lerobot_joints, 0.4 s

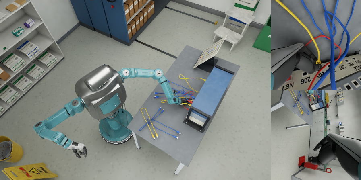R joints 96 94 -56 119 103 -69 -44, 433 -408 1181, 49 -28 -82, 49 87 0, 15, tips 15 26 124, 15 68 126, 6 44 74. L joints 63 61 -87 72 19 -60 -71, 522 649 846, 47 88 0, -1 0 100, 1, tips 16 -36 124, 16 -59 125, 7 -45 62. Torso joints 298. Base. Camera 970 -207 2526, -45 26 -85, 62 78 -9
{"right_j1.pos": 96.3, "right_j2.pos": 94.0, "right_j3.pos": -56.2, "right_j4.pos": 118.5, "right_j5.pos": 102.8, "right_j6.pos": -69.2, "right_j7.pos": -43.7, "right_grip.pos": 15, "right_thumb_x.pos": 15.1, "right_thumb_y.pos": 26.1, "right_thumb_z.pos": 124.5, "right_index_x.pos": 15.1, "right_index_y.pos": 67.6, "right_index_z.pos": 125.8, "right_middle_x.pos": 6.0, "right_middle_y.pos": 43.7, "right_middle_z.pos": 74.1, "left_j1.pos": 62.6, "left_j2.pos": 61.3, "left_j3.pos": -87.0, "left_j4.pos": 71.6, "left_j5.pos": 19.3, "left_j6.pos": -59.7, "left_j7.pos": -70.9, "left_grip.pos": 1, "left_thumb_x.pos": 15.6, "left_thumb_y.pos": -35.7, "left_thumb_z.pos": 123.8, "left_index_x.pos": 16.1, "left_index_y.pos": -58.5, "left_index_z.pos": 124.9, "left_middle_x.pos": 6.7, "left_middle_y.pos": -44.9, "left_middle_z.pos": 62.0, "t1.pos": 297.5, "forward.pos": 0.0, "left.pos": 0.0, "turn_left.pos": 0.0}

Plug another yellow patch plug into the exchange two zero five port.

{"right_j1.pos": 96.3, "right_j2.pos": 94.0, "right_j3.pos": -56.2, "right_j4.pos": 118.5, "right_j5.pos": 102.8, "right_j6.pos": -69.2, "right_j7.pos": -43.7, "right_grip.pos": 15, "right_thumb_x.pos": 15.1, "right_thumb_y.pos": 25.4, "right_thumb_z.pos": 124.1, "right_index_x.pos": 14.8, "right_index_y.pos": 67.6, "right_index_z.pos": 125.8, "right_middle_x.pos": 5.8, "right_middle_y.pos": 43.7, "right_middle_z.pos": 74.0, "left_j1.pos": 62.5, "left_j2.pos": 61.1, "left_j3.pos": -87.0, "left_j4.pos": 70.4, "left_j5.pos": 19.4, "left_j6.pos": -58.7, "left_j7.pos": -71.3, "left_grip.pos": 0, "left_thumb_x.pos": 17.1, "left_thumb_y.pos": -51.2, "left_thumb_z.pos": 118.3, "left_index_x.pos": 18.6, "left_index_y.pos": -42.5, "left_index_z.pos": 119.4, "left_middle_x.pos": 6.7, "left_middle_y.pos": -44.9, "left_middle_z.pos": 63.0, "t1.pos": 297.5, "forward.pos": 0.0, "left.pos": 0.1, "turn_left.pos": 0.0}
